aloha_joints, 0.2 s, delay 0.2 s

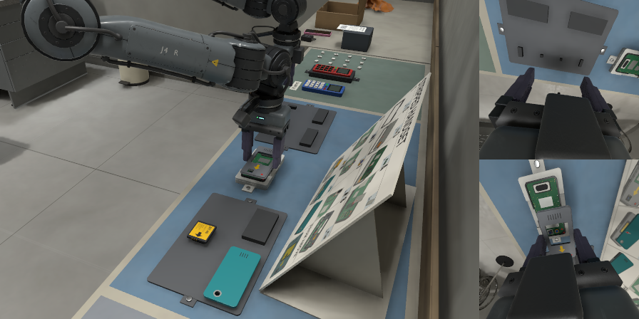R joints 5 5 -43 77 -28 -76 -19, 319 -6 67, 0 -1 -100, 100 -2 0, 57. L joints -24 -1 6 106 -11 -82 5, 279 266 113, 0 0 -100, -2 -100 0, 94. Torso joints 731. Base. Camera 532 -689 540, -30 77 -56, 93 37 2
[-0.427, -0.014, 0.099, 1.857, -0.195, -1.431, 0.081, 1.00, 0.082, 0.080, -0.758, 1.343, -0.482, -1.329, -0.326, 0.60, 0.731, 0.000, 0.000, 0.000]

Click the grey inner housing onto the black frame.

[-0.427, -0.015, 0.100, 1.857, -0.195, -1.431, 0.080, 1.00, 0.131, 0.022, -0.883, 1.219, -0.394, -1.268, -0.295, 0.51, 0.731, 0.000, 0.000, 0.000]
